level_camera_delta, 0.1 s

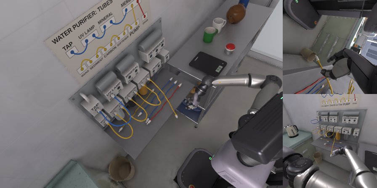R 156 937 463, -73 66 15, 3 25 -97, 16, tips 13 19 104, 13 60 106, 6 36 62, -8 33 55. Base. Camera 1786, -13 85 51, 99 15 0

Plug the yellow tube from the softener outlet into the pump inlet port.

R501524487480512489500t500499501i500500500m500500500r500500501 B500500500
